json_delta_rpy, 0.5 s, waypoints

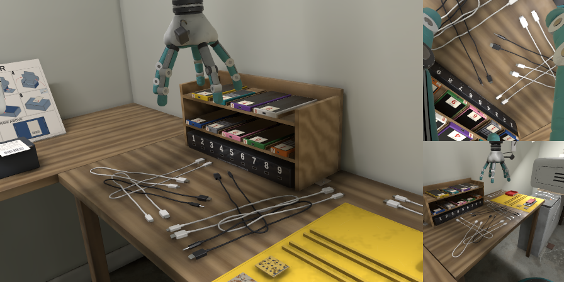R 519 23 271, 0 0 -100, 0 100 0, 158, tips 0 -90 147, 85 -28 147, 53 73 147, -53 73 147, -85 -28 147. Base. Camera 142 -721 459, 45 82 -34, 86 -50 -7

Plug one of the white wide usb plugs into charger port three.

{"arm": {"position": {"x": 0.0, "y": -0.6, "z": 0.0}, "rotation": {"roll": 0.1, "pitch": 0.0, "yaw": 0.0}}, "base": {"forward": -19.3, "left": 58.0, "turn_left": 0.1}}
